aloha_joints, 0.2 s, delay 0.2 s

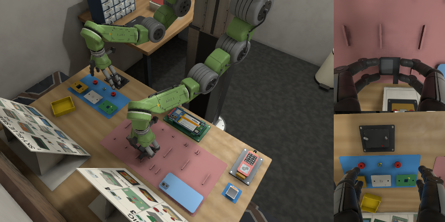R joints 14 -30 78 68 114 155 10, 426 -285 106, 0 0 -100, 0 100 0, 126, tips 18 -74 147, 18 74 147, -18 74 147, -18 -74 147. L joints -12 15 37 51 46 -129 -32, 575 91 36, 0 0 -100, 0 100 0, 39, tips 18 27 131, 18 -27 130, -18 -27 130, -18 27 130. Torso joints 689. Base. Camera 894 444 889, -50 -37 -79, -61 79 1
[-0.213, 0.253, 0.653, 0.894, 0.806, -2.247, -0.555, 0.31, 0.018, 0.027, 0.131, 0.018, -0.027, 0.130, -0.018, -0.027, 0.130, -0.018, 0.027, 0.130, 0.248, -0.532, 1.355, 1.189, 1.993, 2.700, 0.173, 1.00, 0.018, -0.074, 0.147, 0.018, 0.074, 0.147, -0.018, 0.074, 0.147, -0.018, -0.074, 0.147, 0.689, 0.000, 0.000, 0.000]

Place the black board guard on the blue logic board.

[-0.267, -0.169, 0.870, 1.206, 0.950, -2.454, -0.358, 0.29, 0.018, 0.026, 0.130, 0.018, -0.026, 0.130, -0.018, -0.026, 0.130, -0.018, 0.026, 0.129, 0.248, -0.523, 1.334, 1.198, 2.003, 2.688, 0.184, 1.00, 0.018, -0.074, 0.147, 0.018, 0.074, 0.147, -0.018, 0.074, 0.147, -0.018, -0.074, 0.147, 0.693, 0.000, 0.000, 0.000]
